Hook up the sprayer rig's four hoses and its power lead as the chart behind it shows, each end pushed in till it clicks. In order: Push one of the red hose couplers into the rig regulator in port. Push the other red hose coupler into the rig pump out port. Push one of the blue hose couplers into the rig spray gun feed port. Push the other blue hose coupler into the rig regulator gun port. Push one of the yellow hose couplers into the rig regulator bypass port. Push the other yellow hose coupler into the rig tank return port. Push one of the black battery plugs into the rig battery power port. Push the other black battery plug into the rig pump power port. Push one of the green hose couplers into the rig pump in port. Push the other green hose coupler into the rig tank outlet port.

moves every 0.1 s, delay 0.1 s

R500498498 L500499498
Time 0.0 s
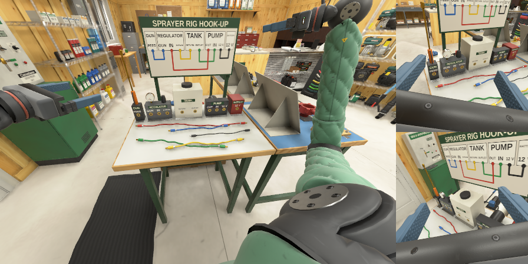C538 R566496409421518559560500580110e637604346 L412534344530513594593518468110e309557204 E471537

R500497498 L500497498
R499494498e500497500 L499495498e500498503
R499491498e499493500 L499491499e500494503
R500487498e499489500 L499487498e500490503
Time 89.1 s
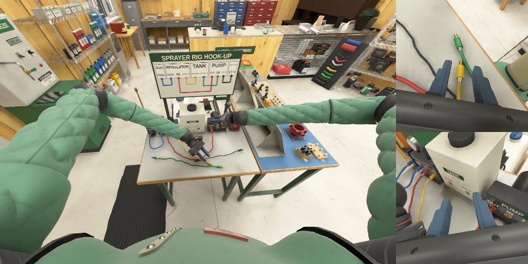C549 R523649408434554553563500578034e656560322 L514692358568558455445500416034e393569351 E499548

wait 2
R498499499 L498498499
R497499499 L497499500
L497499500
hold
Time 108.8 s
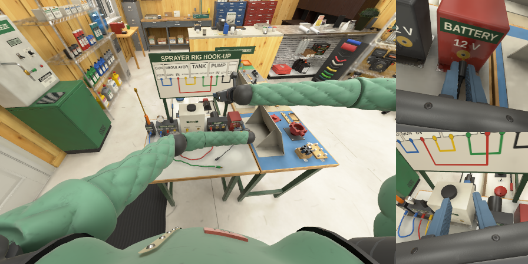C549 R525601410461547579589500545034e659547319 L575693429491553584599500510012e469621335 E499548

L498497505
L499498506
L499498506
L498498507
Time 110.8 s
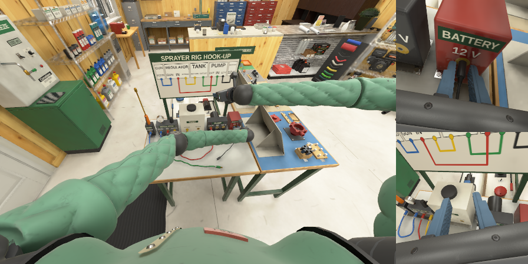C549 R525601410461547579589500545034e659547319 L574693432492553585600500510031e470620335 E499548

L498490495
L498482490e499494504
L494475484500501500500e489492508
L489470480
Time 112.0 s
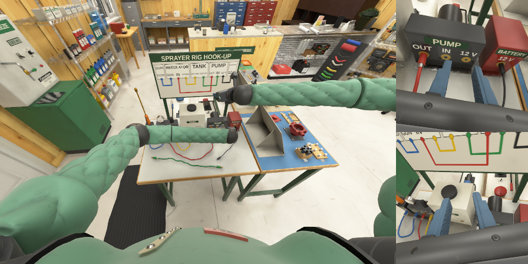C549 R525601410460547579589500545034e660547319 L543675415502553585600499498033e425615342 E499548

R500512492500490500500 L447495486500505501500
R499515491500487500500 L448494486500505501500
R500518490500484500500 L447494486499505500500
R499520488501482500500 L448493486499506500500
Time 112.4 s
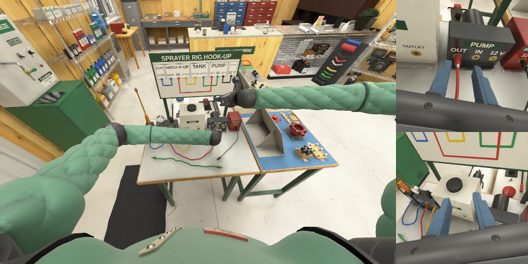C549 R526607408449547571581500558034e663548315 L522673410508553584600500491033e401611339 E499548

R499522487501481501500 L448492487500506500500e448483487
R500522487501481502500 L448491487500505500500
R500521487501481502500 L450489487500505500500
R500521487501481502500 L449488486500505500500
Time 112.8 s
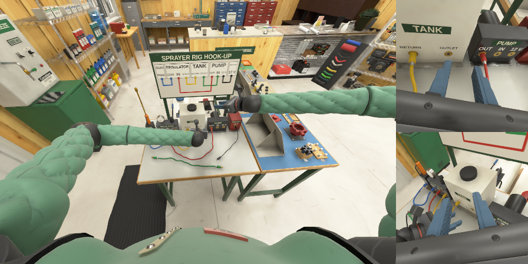C549 R526617403429545554560500580034e666546312 L499669404515554583598500482033e372602331 E499548

R500522486501481502500 L448487486500505500500
R501522486501481502500 L450486487500505500500
R501522486501481502500 L449485487500505500500e455474474
R501522486501481501500 L449484487500505500500
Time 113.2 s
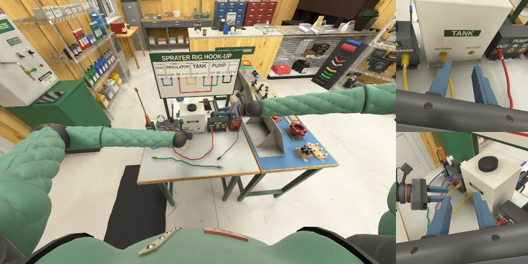C549 R527626398417542536539500592034e665542314 L480664399521554582597500476033e356596322 E499548

R502522486501481501500 L450482487500505500500
R502523486500481500500 L451483486499505500500
R502523485499481499500e480505522 L451481486499505500500
R502521486500481499500e483513519 L453481487500505500500
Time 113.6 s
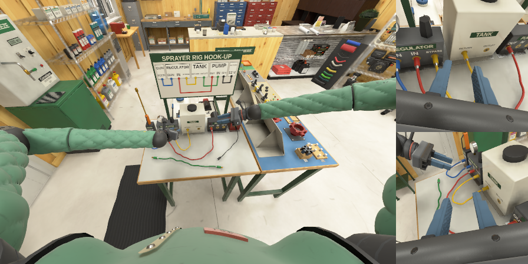C549 R529637392409541509510500600034e658540321 L458657393527554580595500468033e334582304 E499548

R504523485500481498500e482516519 L456482488500505500500
R505522486500481498500e482516519 L461483490500505500500e475478469
R505524486500481497500e482518518 L469488491e481481476
R506522487501481496500 L476488494500502500500
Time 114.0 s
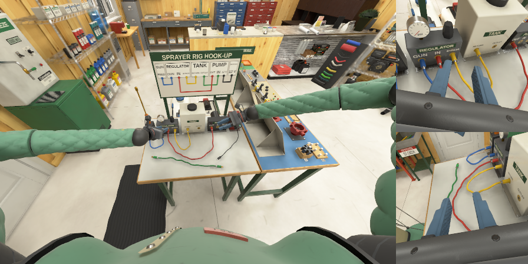C549 R531645387411543487486500599034e655544325 L443650389532554578593500462033e324574292 E499548

R506525486501481496500 L487495495500502500500
R506522487501481496500e484523514 Le499497500
R506523486502481495500e486529511
R508524487502482495500e484526512
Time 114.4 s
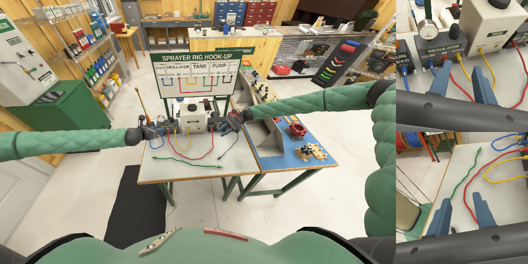C549 R533658381422549462456500590034e649554331 L438650388533554577592500460033e320570286 E499548

R507522488503482496500e481522514
R507524486503482496500
R507522487503481496500
R507522488503482496500e476517517
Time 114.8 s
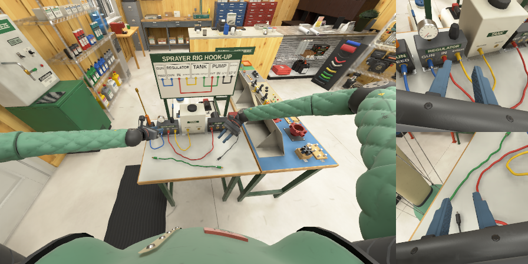C549 R536668376437555445435500576034e642559336 L438650388533554577592500461033e319570286 E499548

R506528487503481497500e477526514
R506534486502482498500
R504536488502486499500
R503537489501491499500
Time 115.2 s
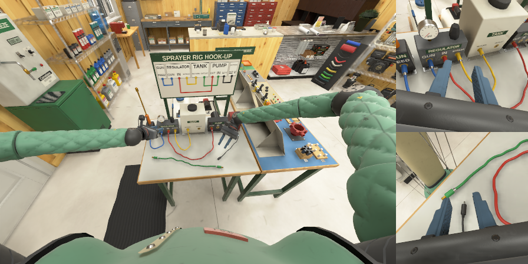C549 R538679372453559434419500559034e637565339 L438649388533554577592500461033e320570286 E499548

R501531492501495499500e479522509
R499523494e482517508
R500512497
R501504498
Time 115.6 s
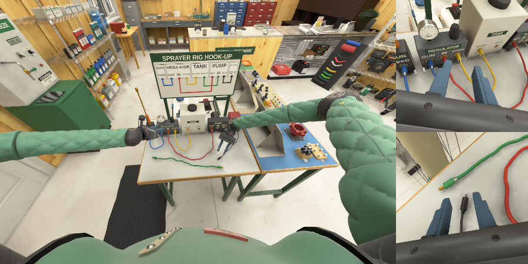C549 R538692369457560432415501553034e631573341 L438649388533554577592500461033e320570285 E499548

hold
hold
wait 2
R502499499 L502499499
hold
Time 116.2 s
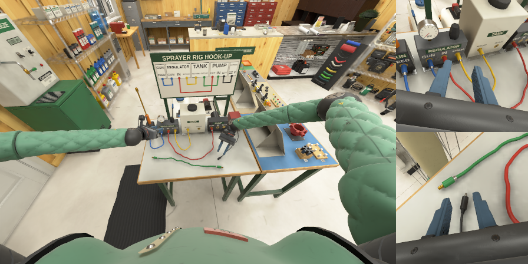C549 R538692369457560432416500554034e631573342 L438649388533554577592500461033e320570286 E499548

R502499499
L502498498
hold
hold
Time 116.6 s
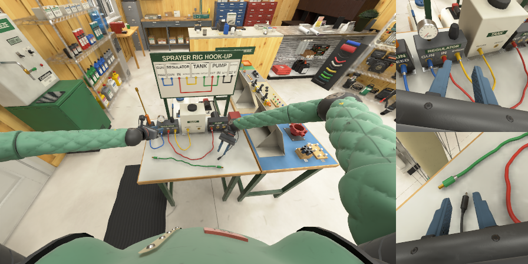C549 R538692369457560432416500554034e631573341 L438649388533554577592500461033e320570286 E499548

R500505497500500500505 L501499499
R498512494
R497517492500500501500
R497519492
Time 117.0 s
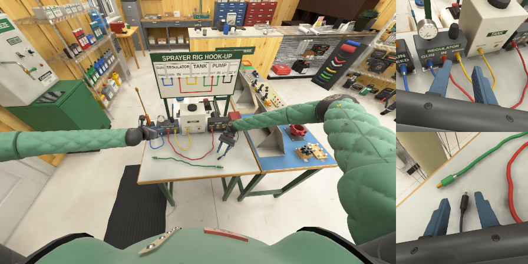C549 R537696368457559432416500554039e630577341 L438649388533554577592500461033e320570286 E499548

R498516493
R499513494e488511504
R500508497e489509504
R500505499
